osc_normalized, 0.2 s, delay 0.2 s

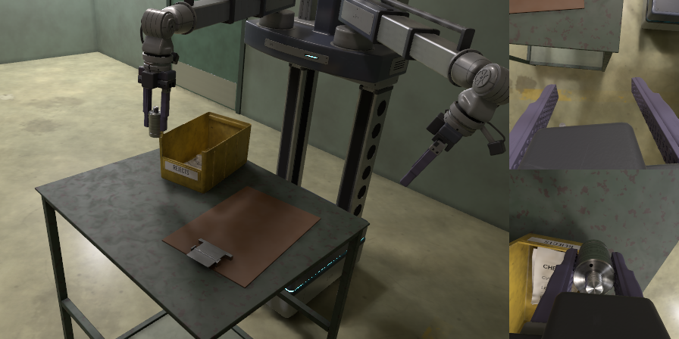R 789 95 175, 7 2 -100, 35 -94 1, 35. L 530 651 194, 7 -40 -91, -98 -17 0, 78. Camera 1398 955 623, -67 -57 -47, -68 72 9

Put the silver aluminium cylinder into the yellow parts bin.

[-0.248, 0.068, 0.006, -0.002, -0.003, 0.058, 0.99, 0.000, 0.000, 0.000, 0.000, 0.000, 0.000, -0.95]
